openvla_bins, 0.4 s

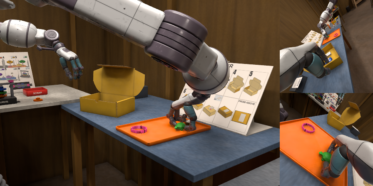R 172 150 1140, -2 98 22, -68 -18 71, 22, tips 24 28 133, 26 85 135, 8 55 92. L -361 -90 1485, 21 96 19, -83 7 55, 20, tips 21 -38 153, 30 -78 154, 6 -78 154. Base. Camera 362, 0 -98 -19

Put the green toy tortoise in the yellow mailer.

128 120 127 128 128 128 11 128 130 128 128 126 127 128 128 124 128 128 128 128 128 128 43 128 128 128 128 128 128 128 128 128 128 128 128
